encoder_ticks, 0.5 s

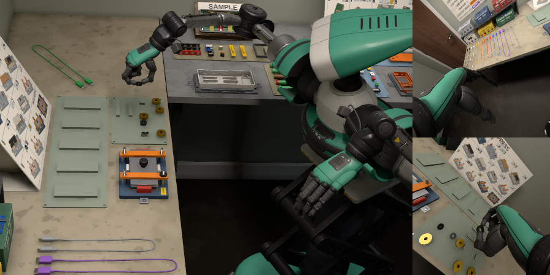R joints 81 96 -55 111 79 -68 29, 496 -456 130, 1 -1 -100, 98 -19 1, 7, tips 18 31 106, 18 62 108, 6 45 64, -10 43 57, -22 41 52. L joints 117 91 -60 127 95 -95 36, 399 327 258, 0 -1 -100, -100 1 0, 96, tips 15 12 123, 21 -106 124, 4 -106 125, -13 -107 122, -28 -104 102. Torso joints 172. Base. Camera 1270 1199 1247, -43 -69 -58, -88 47 10
2969,3137,1417,3314,2945,1272,2380,7,18,31,106,18,62,108,6,45,64,-10,43,57,-22,41,52,3375,3083,1361,3489,3129,971,2459,96,15,12,123,21,-106,124,4,-106,125,-13,-107,122,-28,-104,102,172,0,0,2048

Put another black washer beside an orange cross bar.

2816,2869,1648,3282,2729,1069,2527,0,17,34,105,19,57,106,6,44,65,-10,43,57,-21,41,52,3364,3083,1373,3489,3130,970,2459,96,15,12,123,21,-106,124,4,-106,125,-13,-107,122,-28,-104,102,172,0,0,2048
